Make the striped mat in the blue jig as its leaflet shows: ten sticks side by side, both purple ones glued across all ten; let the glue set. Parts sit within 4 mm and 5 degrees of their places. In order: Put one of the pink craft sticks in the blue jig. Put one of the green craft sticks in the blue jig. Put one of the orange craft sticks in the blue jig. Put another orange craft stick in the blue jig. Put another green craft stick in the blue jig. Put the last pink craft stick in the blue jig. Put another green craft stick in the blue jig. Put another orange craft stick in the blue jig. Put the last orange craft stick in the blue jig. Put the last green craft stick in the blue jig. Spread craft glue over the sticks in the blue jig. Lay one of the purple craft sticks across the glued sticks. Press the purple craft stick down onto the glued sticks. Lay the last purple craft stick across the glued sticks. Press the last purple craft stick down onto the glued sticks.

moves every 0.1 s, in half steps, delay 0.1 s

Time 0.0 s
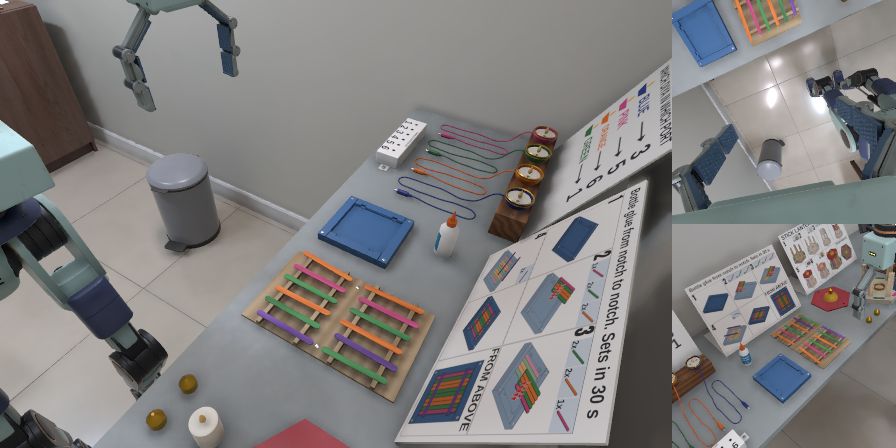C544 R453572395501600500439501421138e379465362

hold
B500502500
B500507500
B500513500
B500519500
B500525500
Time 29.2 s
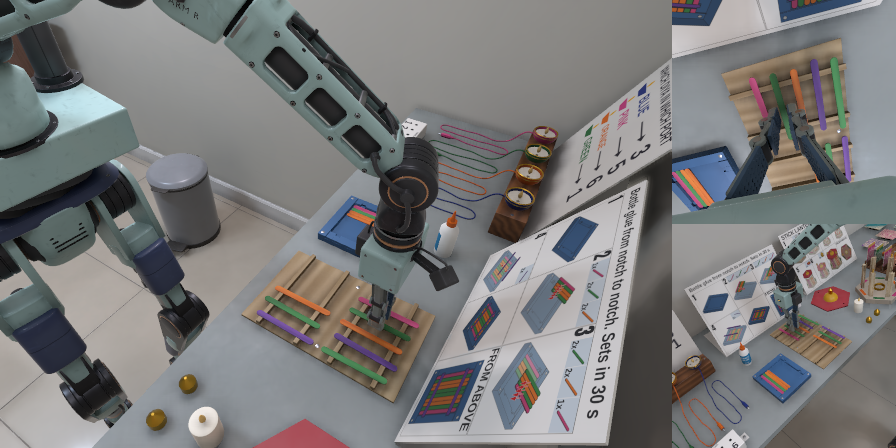C544 R528641345500600500449500414014e458520359

hold
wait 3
R499500503
hold
hold
hold
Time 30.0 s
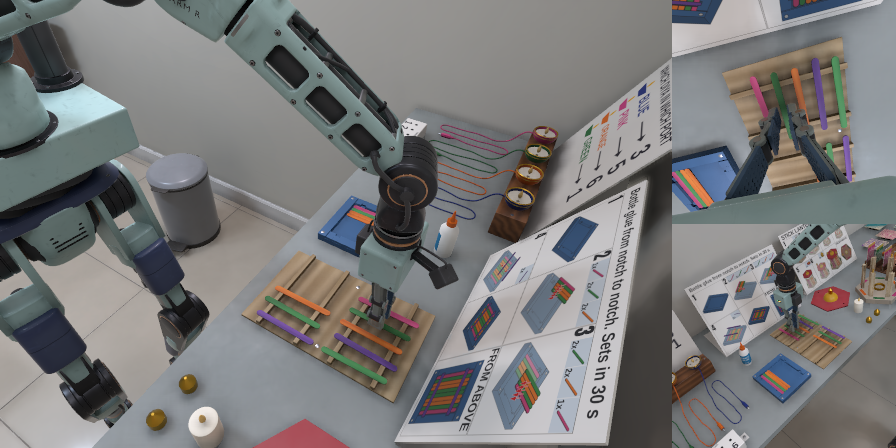C544 R528641346500600499449500414014e458519360

R502508499
R503514501
R500518500
R500516500
hold
hold
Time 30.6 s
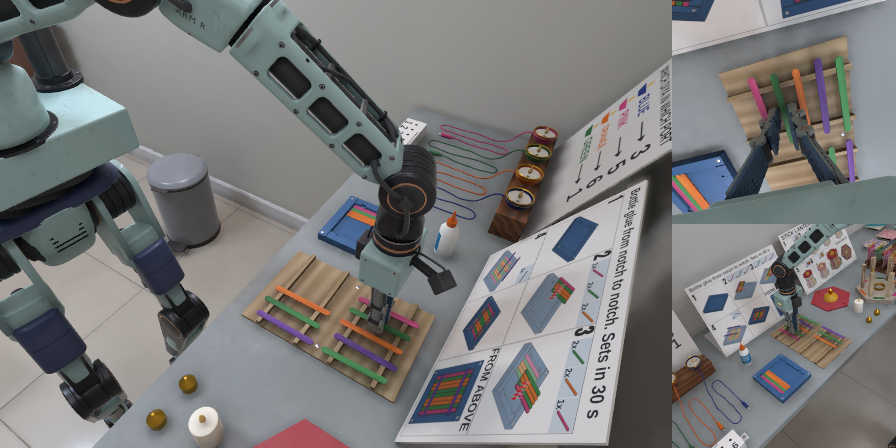C544 R528644345500600500449500414014e459522359

R500500500
hold
R500500500500500500495
hold
hold
hold
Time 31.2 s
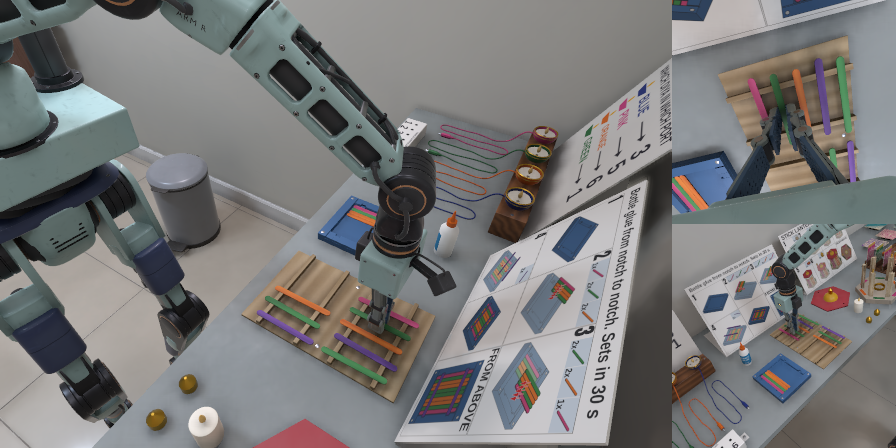C544 R528645345500600500449500414010e459522360

R500498500
R500488500500500500497
R501478504
R499476527502500499500
R498482554504500499500
R498488579504500499500
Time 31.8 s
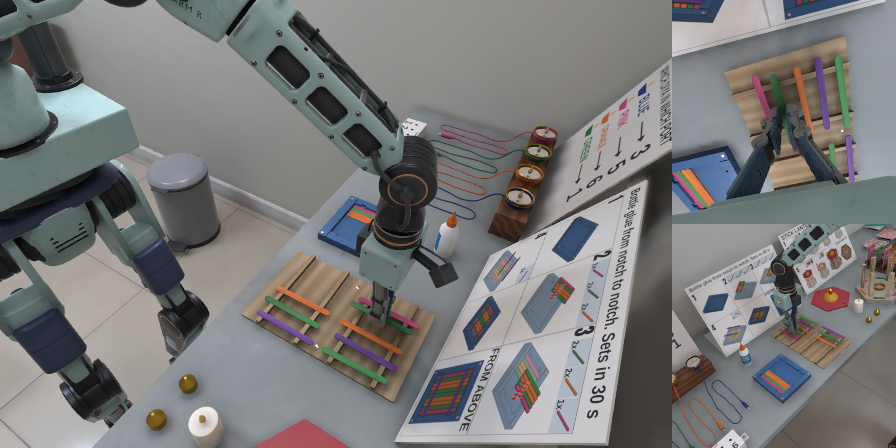C544 R528641348501600500449500414009e458519361

R496492594503500498500
R496496604503500498500
R497498603505500497500
R497502603506500498500
R496504602506500498500
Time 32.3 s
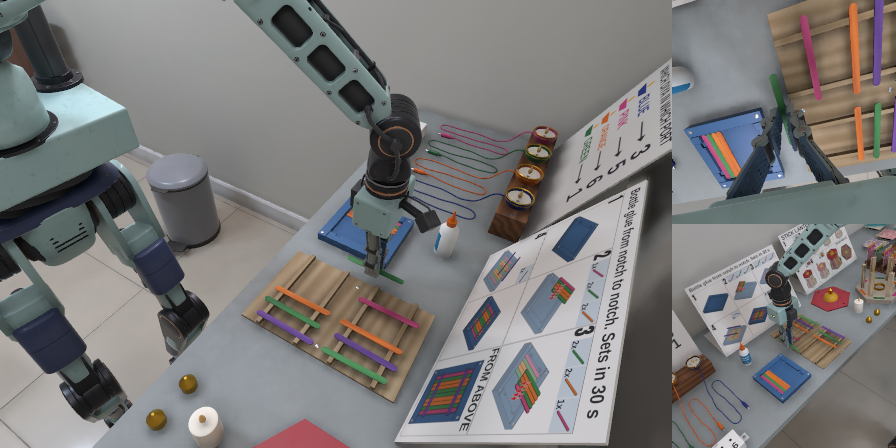C544 R527639376503600504449505414009e458512374

R497506603505500497500
R496508602505500497500
R499512588
R499518563503500498500
R500518536
